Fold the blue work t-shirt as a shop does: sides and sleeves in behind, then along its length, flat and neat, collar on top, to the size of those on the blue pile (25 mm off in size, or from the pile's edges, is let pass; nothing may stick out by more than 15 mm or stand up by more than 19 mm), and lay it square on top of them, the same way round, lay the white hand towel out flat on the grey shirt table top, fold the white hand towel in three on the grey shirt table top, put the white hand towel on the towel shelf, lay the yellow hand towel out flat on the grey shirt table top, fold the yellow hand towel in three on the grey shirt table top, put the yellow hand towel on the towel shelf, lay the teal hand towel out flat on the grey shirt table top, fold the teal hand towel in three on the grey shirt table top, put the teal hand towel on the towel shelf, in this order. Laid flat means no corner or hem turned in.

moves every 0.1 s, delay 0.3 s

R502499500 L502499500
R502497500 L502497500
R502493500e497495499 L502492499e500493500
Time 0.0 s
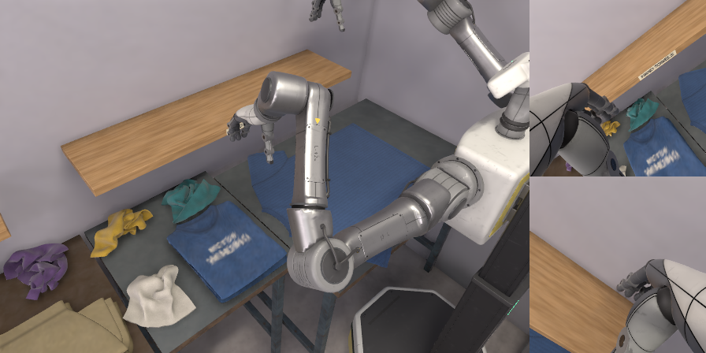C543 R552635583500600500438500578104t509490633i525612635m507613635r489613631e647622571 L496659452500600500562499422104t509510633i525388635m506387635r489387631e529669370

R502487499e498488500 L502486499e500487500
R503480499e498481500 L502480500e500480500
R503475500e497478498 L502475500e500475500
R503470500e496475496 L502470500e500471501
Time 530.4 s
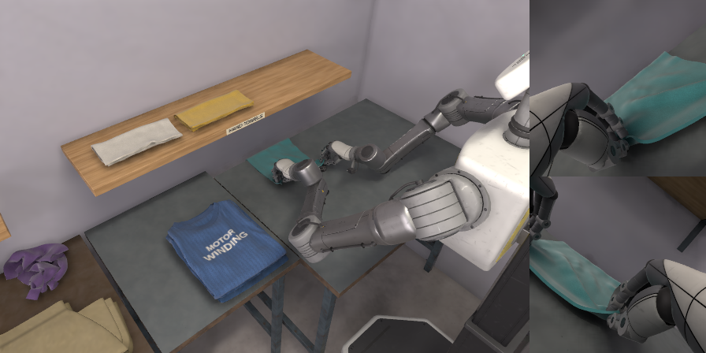C543 R565778575467589532439454564000t519550632i526563636m507554633r489553631e672698553 L521779550485596524552528419001t518453632i525436636m507437635r489442631e534727428

R511495482t501516493e506499501 L514494475506501504500t501487495e501511474
R512496480t501516493e508502499 L515495475506501503500t501487495e503511474
R513496480501500501500t501516493e508503499 L515496475504500502500t501487495e504510475
R513496480t501516493e508503499 L516496475503500502500t501487495e504509477
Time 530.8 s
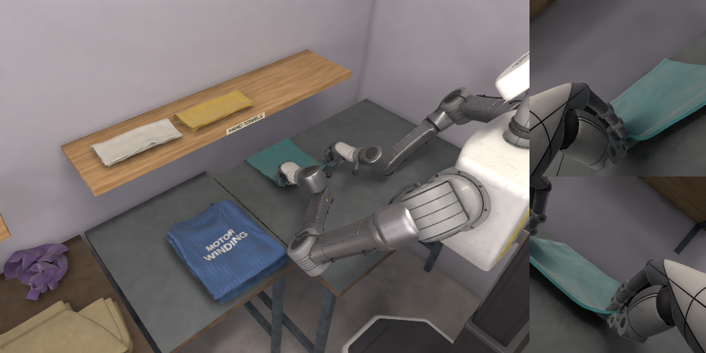C543 R569775569467589532439454564000t519550633i526563636m507554633r489553631e675697554 L525776543480593531550537421001t518454632i525436635m507437635r489443631e534731418

R515498478t501516493e509504498 L517497475503500502500t501487495e505509478
R516498476501500500500t501516493e510505498 L518498474t501487495e505508478
R517498475501500501500t501516493e510505497 L518499474502500501500t501487494i498513495m499507497e506507478
R518499476501500501500t501516493e510506496 L517500474502500502500t501487494e507507478
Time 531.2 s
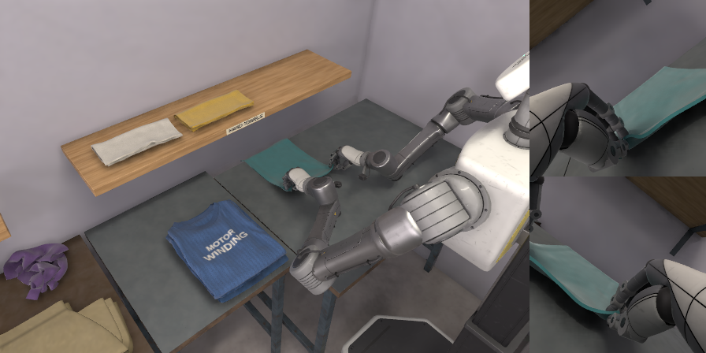C543 R574774561466588533439453564000t519550633i526563636m507554633r489553631e679698554 L531774533477590536548543424001t518453632i525436636m507437635r489443631e535735407

R517499477t501516493e510506496 L517500475502500502500t501487494e508507478
R517499477501500500500t501516493e509507496 L518500476502500502500t501487495e508507479
R516499477501500501500t501516493e508507496 L518500477502500501500t501487495e508506480
R516500478501500501500t501516493e508508495 L518501477502500501500t501487495e509506481
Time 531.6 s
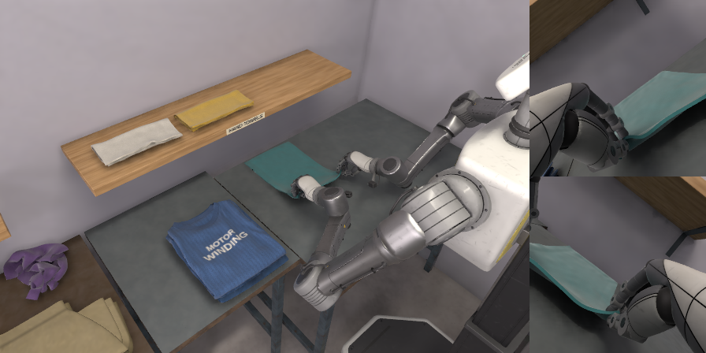C543 R581774552465587534440451563000t519550633i526563636m507554633r489553631e684700552 L538774523475589539547546425000t518454632i524436635m506438635r489443631e538738397

R517501477501500501500t501516493e509508494 L518502476t501487495e509505481
R518500477t501516493e509508494 L519502476502500501500t501487495e509505481
R518500476501500501500t501516493e509509494 L519502476t501487495
R518500475t501516493e508510493 L519503476501500501500t501487495
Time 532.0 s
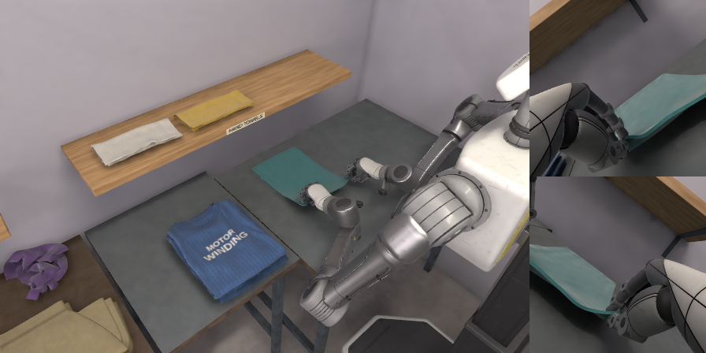C543 R587774543464586535440450563000t519550633i526563636m507554633r489553631e688703550 L546774513474587542546549426000t518454632i524436635m506438635r489443631e542741389

R518502475501500501500t501516493e509510492 L518504476501500501500t501487495
R519502476t501516493e509510492 L517504476502500501500t501487495
R519503477501500501500t501516493e509510491 L517503476t501487494
R519504477t501516493e509511491 L519502476501500501500t501487494
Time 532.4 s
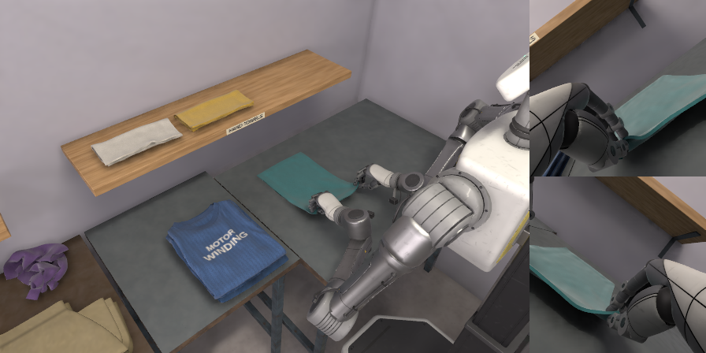C543 R595774533463586536441448562000t519550633i526563636m507554633r489553631e692707547 L553775504473586543546551427000t518453632i524436635m506438635r489443631e546742380

R518504477501500501500t501516493e508511490 L520502476501500501500t501487495
R518503478t501516493e508511490 L519504477501500501500t501487495
R518504478501500501500t501516493e508511490 L519505477501500501500t501487495
R519507478t501516493e508512489 L519506477t501487495
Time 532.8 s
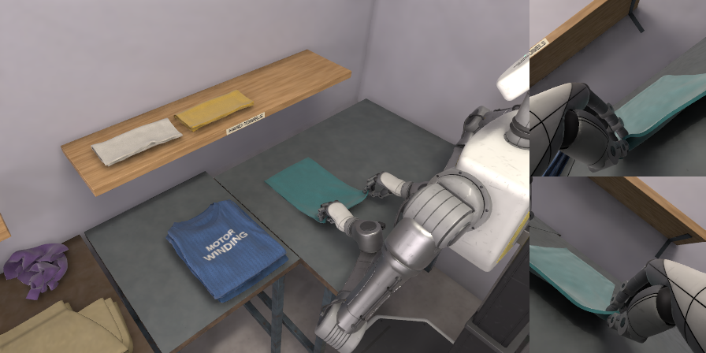C543 R602775524462585537442447562000t519550633i526563636m507554633r489553631e696711543 L561776494472585545545553428000t518454632i524436635m506438635r489443631e550743372

R518507479501500500500t501516493e507511489 L518506478501500500500t501487495
R516507479501500500500t501516493e506511489 L516506478501500500500t501487495
R513506481t501516493e505510489 L514506480t501487495
R512505483t501516493e505509490 L512505483t501487494
